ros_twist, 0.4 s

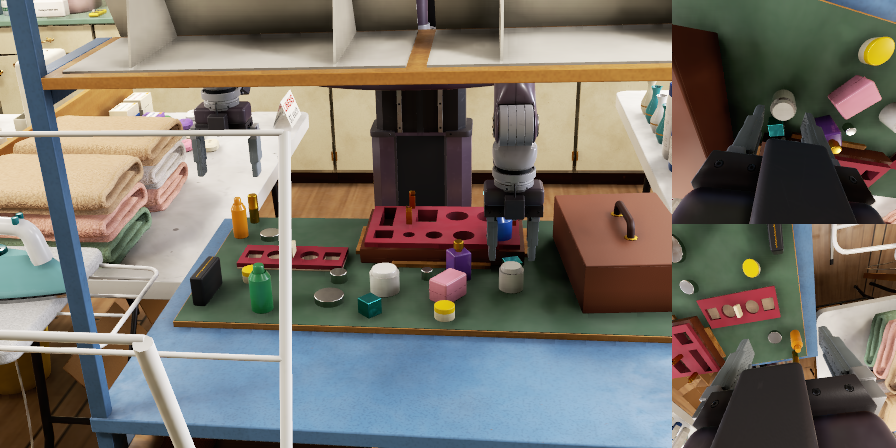R 471 -308 192, 0 0 -100, 0 -100 0, 94. L 578 207 84, 0 0 -100, 4 -100 0, 54. Base. Camera 1955 171 750, -90 -17 -40, -16 98 -6

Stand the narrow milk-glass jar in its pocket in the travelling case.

right_twist: {linear: {x: 0.000, y: 0.000, z: 0.000}, angular: {x: 0.00, y: 0.00, z: 0.00}}
right_gripper: {position: 0.094}
left_twist: {linear: {x: -0.003, y: 0.001, z: -0.063}, angular: {x: 0.00, y: 0.00, z: 0.00}}
left_gripper: {position: 0.054}
cmd_vel: {linear: {x: 0.000, y: 0.000}, angular: {z: 0.000}}
